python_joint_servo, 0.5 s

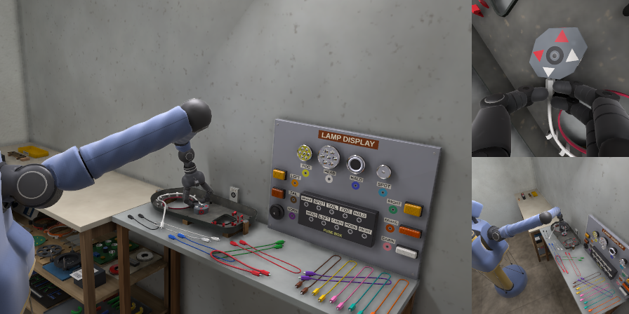R joints -25 116 3 98 -65 4 13, 621 -819 40, 5 -26 -96, -10 96 -26, 4, tips 0 -15 159, 15 13 160, -15 12 160. Torso joints 594. Base. Camera -1272 -596 832, 94 -19 -28, -19 -98 4
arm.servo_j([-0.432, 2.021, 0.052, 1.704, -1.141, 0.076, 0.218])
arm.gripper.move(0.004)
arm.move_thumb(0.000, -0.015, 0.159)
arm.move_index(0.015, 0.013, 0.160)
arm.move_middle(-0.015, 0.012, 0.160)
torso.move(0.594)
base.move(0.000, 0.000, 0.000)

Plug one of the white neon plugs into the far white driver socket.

arm.servo_j([-0.379, 2.001, 0.014, 1.729, -1.158, 0.058, 0.211])
arm.gripper.move(0.000)
arm.move_thumb(0.000, 0.001, 0.150)
arm.move_index(0.015, -0.003, 0.150)
arm.move_middle(-0.015, -0.003, 0.151)
